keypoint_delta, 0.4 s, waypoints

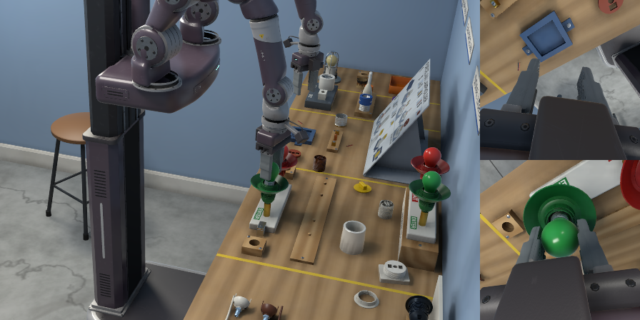R 126 835 1507, 0 100 0, 55 0 84, 43. L 252 802 2003, 0 100 0, -83 0 -55, 50. Base. Camera 1792, 3 47 88, 100 -5 0

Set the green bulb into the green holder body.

R499503501486499520514500479 L500500500500500500500500500 B500500500
